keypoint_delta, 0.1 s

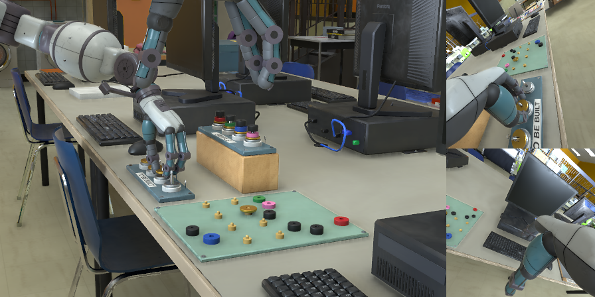R -22 86 750, 0 100 0, 98 0 20, 119, tips 21 -14 152, 30 130 154, 6 130 155. L -138 388 1436, 0 100 -3, -76 2 65, 28, tips 21 -32 154, 33 -81 155, 9 -80 154. Base. Camera 428, 0 23 97, 100 -1 0

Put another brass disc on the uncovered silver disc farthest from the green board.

R500500500 L500507500511499491489500510t501492499i499506498m500502499 B500500500
